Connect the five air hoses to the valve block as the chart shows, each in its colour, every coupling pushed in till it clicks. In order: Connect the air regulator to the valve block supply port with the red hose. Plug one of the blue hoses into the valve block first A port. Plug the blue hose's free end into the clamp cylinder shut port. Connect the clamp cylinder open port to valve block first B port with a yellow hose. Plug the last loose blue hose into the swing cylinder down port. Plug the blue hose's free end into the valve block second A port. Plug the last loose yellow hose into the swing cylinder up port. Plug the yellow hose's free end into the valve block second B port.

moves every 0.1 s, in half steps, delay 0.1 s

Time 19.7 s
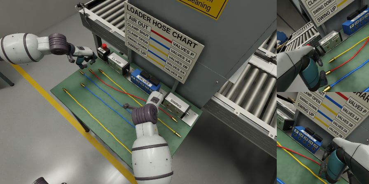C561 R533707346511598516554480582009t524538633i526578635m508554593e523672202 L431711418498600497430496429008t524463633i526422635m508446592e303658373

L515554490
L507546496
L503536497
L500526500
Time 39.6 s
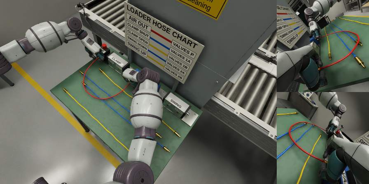C561 R499721391501599516431489572009t524538633i526579636m509554593e504670256 L441720438511599501413509548009t524463633i526421635m508446594e336662376

hold
Lm500500501
R500496500 L503498500
R498476494 L499480498
R497452487e521478485 L495460497500498500500m500500499
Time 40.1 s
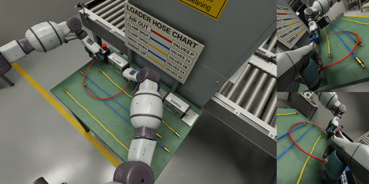C561 R499721390501599516431489572009t524538633i526579636m509554593e504670256 L441720438511599501413509548009t524463633i526421636m508446596e336662376

R497430471e532470473 L489444493500488500500m500500498
R499420456498506501500 L487442488498480501500
R518438435497516503500 L484448482497474503500m500500498
R540466417497526503500 L486460478497470503500
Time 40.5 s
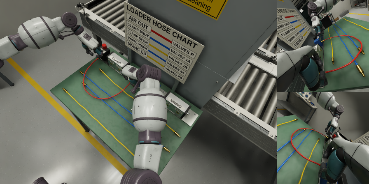C561 R499706383502599515434490574009t524538633i526579636m509554593e510665250 L439708436510599502408509538009t524463633i526421635m508446595e329658377

R554488409495534504500 L488472471497466503500
R556492411497538505500e543496393 L487478466498466501500
R551492418497538505500e537490401 L486484465497468500500
R546492422495536504500 L486490468497468500500
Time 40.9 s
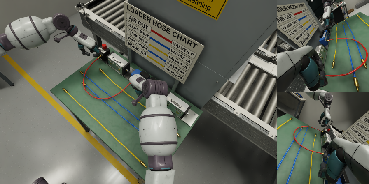C561 R510702364503599513456490589009t524538633i526579636m509554593e520665228 L436702430507600503401507514009t524463633i526421635m508446593e314656376

R543494427495536504500 L487494466497468500500e447482493
R544494428497538503500 L487496466497468500500
R544494428497538503500 L489494468497466503500
R543496430495536504500 L490496467497466503500
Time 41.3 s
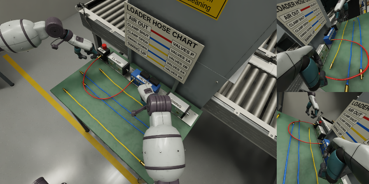C561 R520700348504599509483492598009t524538633i526579636m509554593e526663208 L433701423506600503401506489009t524463633i526421635m508446593e302653374

R543496430495536504500 L490496467498468501500
R543498430495538504500 L486500468498468501500
R544502428495538504500e504484431 L487502466497468503500
R546508427495538504500e503482432 L487504466497466503500
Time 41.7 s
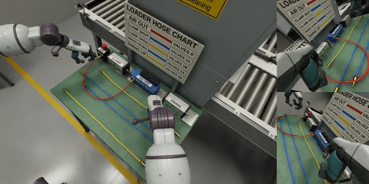C561 R528699334503600506508494600009t524538633i526579636m509554593e527661192 L431700416504600503406505468009t524463633i526421635m508446593e295651373

R547510426496538501500 L489506465497466503500
R548518423496536501500 L489508465497468503500
R551522418495536504500 L487510466498468504500
R553526414495536504500 L486512465498466504500
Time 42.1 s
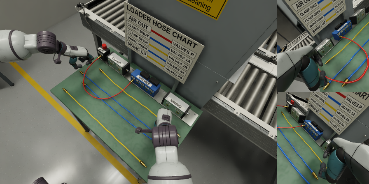C561 R539702315502600502538497592009t524538633i526579636m509554593e527658177 L427701408502600501418503442009t524463633i526421635m508446593e292651371

R551530418497530503500 L485518460497466503500
R546530424497524503500e491480440 L485522458498468501500e499506498
R538526436497514500500 L486524459500476503500
R531520450 L486524462500484503500
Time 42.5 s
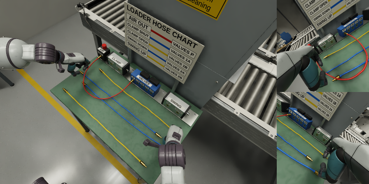C561 R548708299499600501556500583009t524538633i526579636m509554593e525655162 L424705400501600500433501426009t524463633i526421635m508446593e291652371

R523516465 L490522469
R515510477 L493516480
R508506488 L497508490498500501500
hold
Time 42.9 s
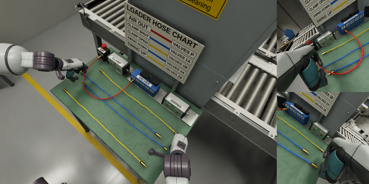C561 R554711290500600500557500582009t524538633i526579636m509554593e523652155 L422709394500600501439501421009t524463633i526421635m508446593e289654370

hold
hold
hold
R483516511500504500500
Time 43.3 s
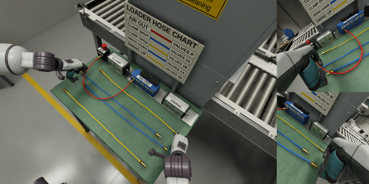C561 R554711290500600500557500582009t524538633i526579636m509554593e523652155 L422709393500600500439500421009t524463633i526421635m508446593e290654370

R470536520500508500500
R464550523500510500500
R471554519500510500500
R480552514
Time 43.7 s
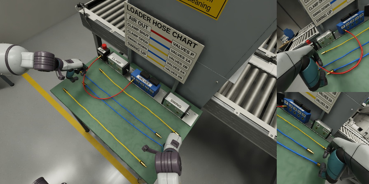C561 R548719294500600500562500578009t524538633i526579636m509554593e523657158 L422709393500600500439500421009t524463633i526421635m508446593e290654370

R491546508
R497536503
R498526501e498504501
R499514498
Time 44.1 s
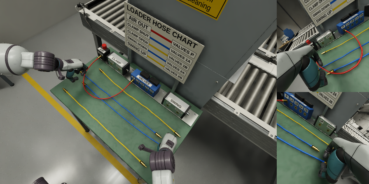C561 R546728295500600500563500578009t524538633i526579636m509554593e522662160 L422709393500600500439500421009t524463633i526421635m508446593e290654370

hold
hold
hold
Rt500503500i500499500
Rt500506500i500496500
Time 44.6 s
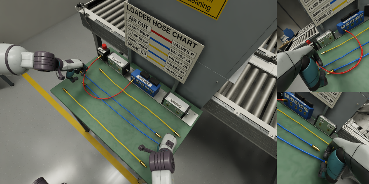C561 R546729295500600500563500578009t524538633i526579635m509554593e522662160 L422709393500600500439500421009t524463633i526421635m508446593e290654370

hold
Ri500496501
Rt500502500i500496501
Rt500502500i500496501
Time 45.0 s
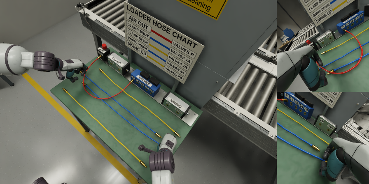C561 R546729295500600500563500578001t524543633i527575634m509554593e522662160 L422709393500600500439500421009t524463633i526421635m508446593e290654370

Rt500503500i500496501
Rt500503500i500496501
Rt500504500i500496501
Rt500499500i501495500
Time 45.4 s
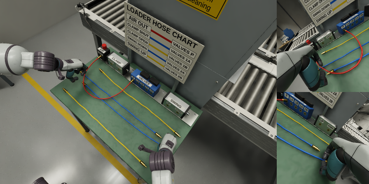C561 R546729295500600500563500578000t524545633i527570635m509554593e522662160 L422709393500600500439500421009t524463633i526421635m508446593e290654370

R499506498t501506497i501494497m500500498
Rt502514492i503487492m500499496
Rt503521489i504483489
Rt502518490m500500496
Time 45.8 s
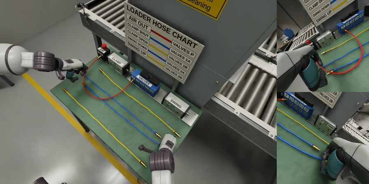C561 R546729295500600500563500578000t525548632i529566634m509554590e522662160 L422709393500600500439500421009t524463633i526421635m508446593e290654370

Rt502515493i501487493m500500496
Rt502512494i502489495m500500496
R500502500t502509496i502492497m500500496
Ri501491496m500500496
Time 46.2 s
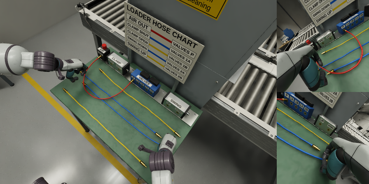C561 R546729295500600500563500578000t524550632i529565634m509554586e522662160 L422709393500600500439500421009t524463633i526421635m508446593e290654370

Rt501512494i500489494m500500496
Rt502514493i501488493m500500496
Rt502516491i500486491m500501497
Rt502517490i500485490
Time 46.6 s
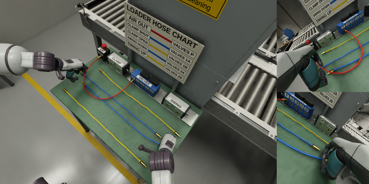C561 R546729295500600500563500578000t524550632i529565634m509554580e522662160 L422709393500600500439500421009t524463633i526421635m508446593e290654370

R503502497m500502499 L503500497
R509490492 L514500488
R523478483 L527500477
R544478468500498500500t503516491i502485492 L546500461
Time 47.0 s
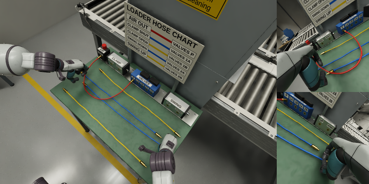C561 R547729295500600500563500578000t524550633i529565634m509556579e522661160 L423709392500600500439500421009t524463633i526421635m508446593e291655370

R565492453500496500500t502512493i501489494m500500499 L561500448
R578498444501496502500t502509495i501492496 L573500438e577526516
R582500442501496502500t501511494i500490494 L579500433e588526514
R583498440500496500500t501514493i499488493 L581500432e594528512
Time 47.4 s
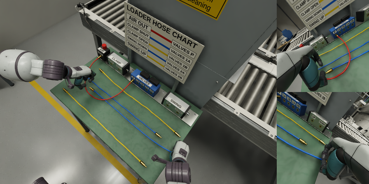C561 R561726284500600500561500579000t524549633i530565635m509556578e522656153 L437709380500600500439500421009t524463633i526421635m508446593e303660373

R582498442500496500500t503515492i502486492 L580502430e595530506
R578498444t503517490i503485490m500500501 L575502434501502502500e593526502
R577496445t504519489i504483489 L569498442e585520499
R566500452 L557500449e571518497
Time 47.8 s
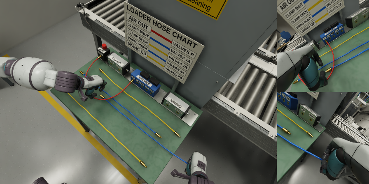C561 R579725271500600500559500581000t523549633i528565635m509556578e521650147 L454709365500600500438500421009t524463633i526421635m508446593e324666374

R554500459 L546502458e557514496
R541498471 L534500472
R529496478 L521498482
R514500488 L509500489
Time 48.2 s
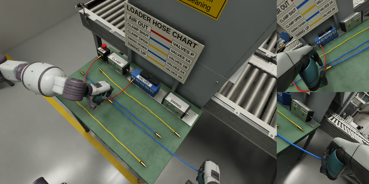C561 R590725263500600500559500581000t523549633i528565635m509556579e520648145 L464709357499600500438500421009t524463633i526421635m508446593e337669373

Rt504516492i503486492m500500499
Rt503512494i502490494m500500498
Rt502509495i501492496m500500499
hold
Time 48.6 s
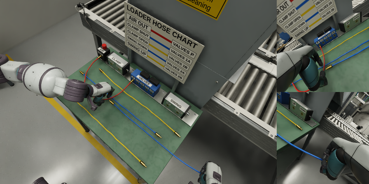C561 R591725262500600500559500581000t523549634i528565635m509556577e520648144 L464709356499600500438500421009t524463633i526421635m508446593e339669373

Rm500500501
hold
hold
hold
